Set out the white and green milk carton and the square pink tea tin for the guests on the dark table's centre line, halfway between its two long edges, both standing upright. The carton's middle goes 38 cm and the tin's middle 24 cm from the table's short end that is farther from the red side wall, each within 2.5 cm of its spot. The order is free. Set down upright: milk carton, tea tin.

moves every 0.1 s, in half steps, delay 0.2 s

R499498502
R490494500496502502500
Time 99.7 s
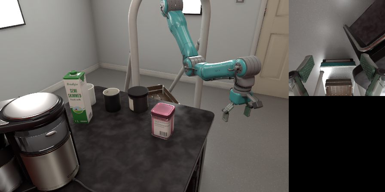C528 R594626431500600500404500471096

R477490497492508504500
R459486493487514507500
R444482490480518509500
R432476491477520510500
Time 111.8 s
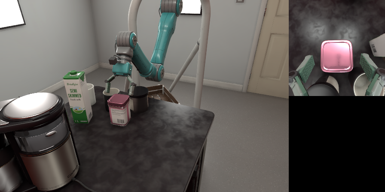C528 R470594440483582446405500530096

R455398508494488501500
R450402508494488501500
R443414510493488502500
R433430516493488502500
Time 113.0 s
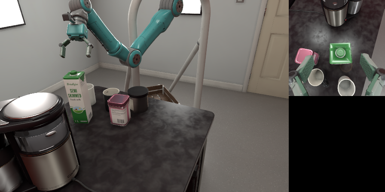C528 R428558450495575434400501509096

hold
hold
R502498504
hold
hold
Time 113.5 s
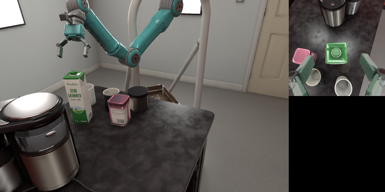C528 R426558451494575434400500509096

R503496503
hold
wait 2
R503516500
R504540495
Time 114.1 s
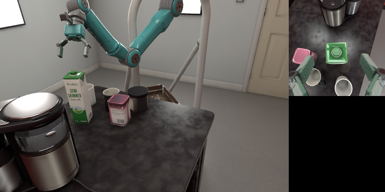C528 R426558451494575434400500509096

R504562488500502500500
R503572484
R501570486
R500558490
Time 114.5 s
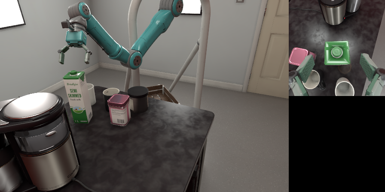C528 R427566449494575434400500509096

R501542493
R501528496
R501512498
hold
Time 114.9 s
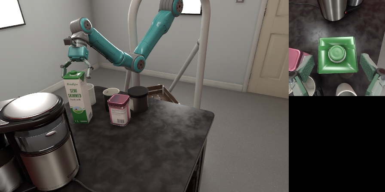C528 R427580446494575434400500509096

hold
R500496503500500500466
hold
hold
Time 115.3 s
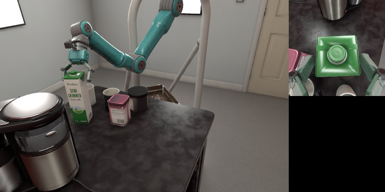C528 R427582445494575434400500510096

hold
hold
hold
hold
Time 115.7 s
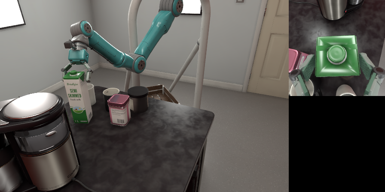C528 R426582445494575434400500509083

hold
R502494501500500500494
R502482501
R503466500
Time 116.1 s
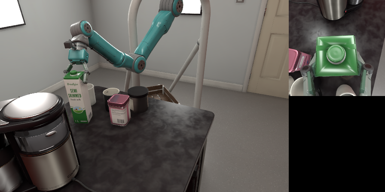C528 R426582445494575434400500510066

R507448498
R509440495
R512450492
R509466492
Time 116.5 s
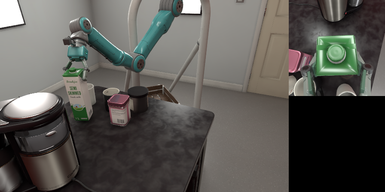C528 R427577444494575435400501509066

R505482497
hold
hold
hold
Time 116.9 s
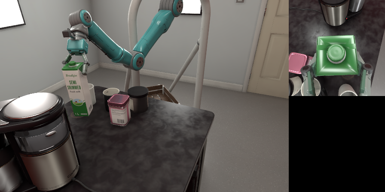C528 R429571442494575434400500510066

hold
R502490504
R500490503
hold
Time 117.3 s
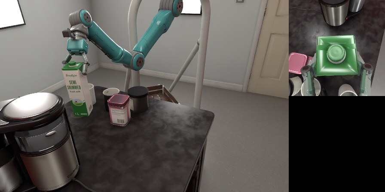C528 R429571442494575434400500509066

R502492504
hold
hold
R513492484499502502500
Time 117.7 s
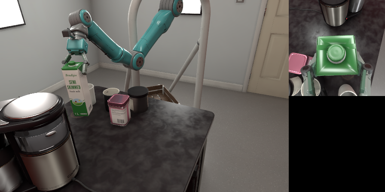C528 R428571442494575434400500509066

R527494463497504500500
R543496440497506500500
R551496428500508500500
R560496420500510500500
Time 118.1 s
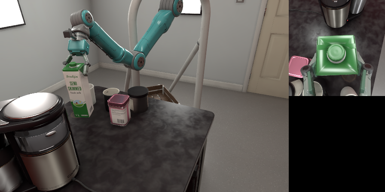C528 R431571438493575434401500511066

R563498422498510499500
R564502428497508500500
R559506440499508502500
R546516460500506500500
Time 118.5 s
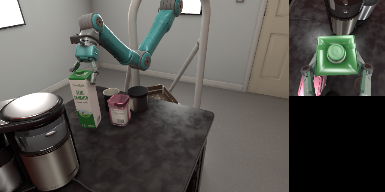C528 R443573420488575435402500518066

R529524477498504499500
R512528492
R504524501
R502510504
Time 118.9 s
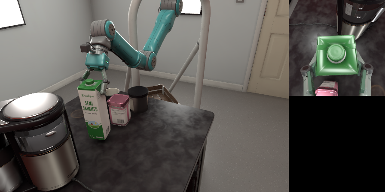C528 R453578409485575435403500523066

hold
hold
hold
R502496501500500500530
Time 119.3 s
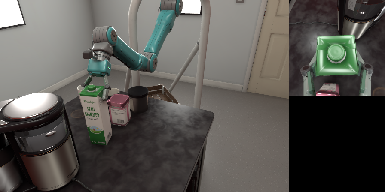C528 R453582409485575435403500523066

hold
R502496504
hold
R500500503
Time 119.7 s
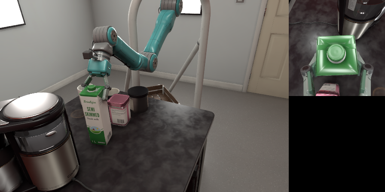C528 R453582409485575435403500523069

hold
R503490513
R507476529
R511460547
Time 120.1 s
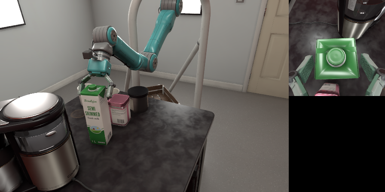C528 R453582409485575435403500523096

R515446564
R517438571
R517436571
R515446561
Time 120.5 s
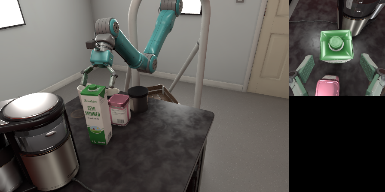C528 R456574418485574435403500523096

R512462546
R507476526
R503488513
hold
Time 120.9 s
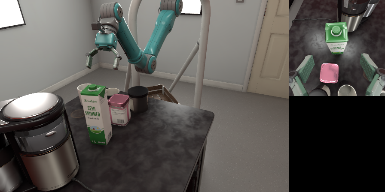C528 R459563431484574435403500523096

hold
hold
hold
hold
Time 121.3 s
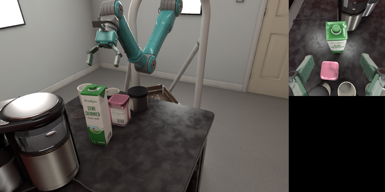C528 R459562432485575435403500523096

hold
hold
hold
hold
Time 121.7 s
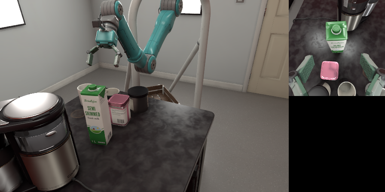C528 R459562432485575435403500523096

hold
hold
hold
hold
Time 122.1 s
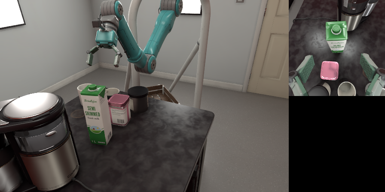C528 R459562432485575435403500523096

done
